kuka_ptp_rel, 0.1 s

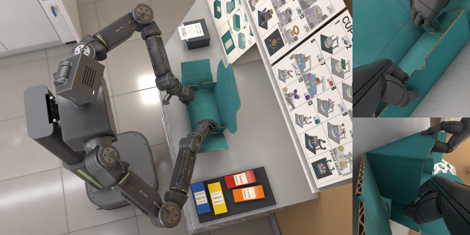R joints 49 51 -74 116 25 -35 -20, 529 -108 49, 75 -8 -66, 10 99 -1, 0, tips 12 34 104, 17 44 104, 1 43 104, -11 42 101, -23 41 92. L joints 82 37 -106 122 38 -66 81, 447 50 40, -4 1 -100, -94 33 5, 0, tips 14 -33 104, 17 -43 106, 3 -41 103, -10 -38 101, -23 -39 92. Torso joints 766. Base. Camera 261 -554 1534, 8 34 -94, 97 -25 -1

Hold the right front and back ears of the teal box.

R: PTP_REL {A1 -3.86, A2 -0.84, A3 2.10, A4 0.16, A5 -7.00, A6 0.18, A7 1.80}
R: GRIP(0.4)
